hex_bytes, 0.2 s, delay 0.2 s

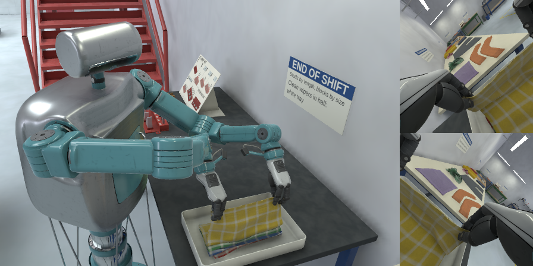R 66 689 714, 4 99 -10, 34 -11 -94, 0, tips 16 39 125, 22 50 126, 3 47 125. L 266 689 785, 4 99 -10, -34 11 94, 0, tips 14 -41 124, 23 -48 125, 4 -47 126. Base. Camera 834, 1 49 87, 100 -2 0

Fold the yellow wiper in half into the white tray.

80C73C85F7C58047FAFFF8008008008008008008008008007FD8BE85B8417F87FBFF0800800800800800800800800800800800800
